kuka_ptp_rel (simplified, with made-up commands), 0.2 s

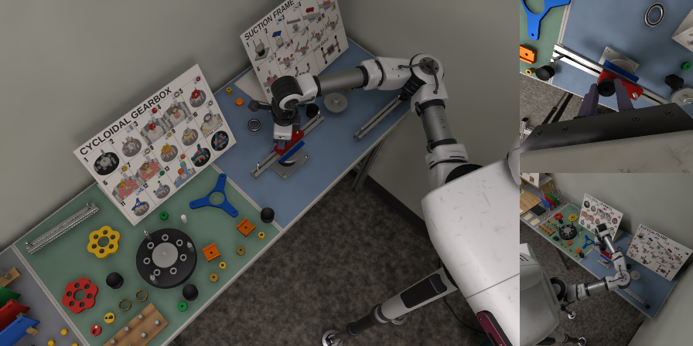R joints 23 96 -84 108 -83 94 -157, 647 249 163, 1 0 -100, 89 -46 1, 29. Torso joints 683. Base. Camera 79 569 1227, 41 -19 -89, -39 -92 1

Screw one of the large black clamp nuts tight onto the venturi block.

PTP_REL {A1 0.03, A2 -0.39, A3 -0.59, A4 0.17, A5 -0.55, A6 -0.46, A7 0.05}
GRIP(0.0)
